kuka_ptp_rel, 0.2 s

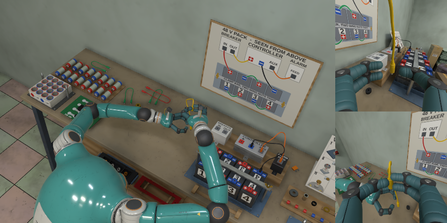R joints 99 71 -42 108 -89 38 -77, 579 -42 387, 55 80 -23, 82 -57 -1, 3, tips 0 -12 131, 12 7 131, -12 10 132. L joints 73 54 -43 108 -130 23 -62, 617 -3 196, 60 -79 -12, -79 -61 7, 30, tips 0 24 129, 12 -24 131, -12 -24 130. Torso joints 422. Base. Camera -347 -782 1603, 49 48 -73, 74 -68 5

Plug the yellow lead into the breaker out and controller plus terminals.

R: PTP_REL {A1 -0.03, A2 0.01, A3 0.01, A4 -0.03, A5 0.05, A6 -0.01, A7 -0.06}
R: GRIP(0.0)
L: PTP_REL {A1 1.71, A2 -2.52, A3 -0.81, A4 -3.00, A5 0.11, A6 -0.26, A7 -0.44}
L: GRIP(25.2)
L: SET_index({index_x 0.0, index_y 2.4, index_z 0.0})
L: SET_middle({middle_x 0.0, middle_y 2.4, middle_z 0.0})
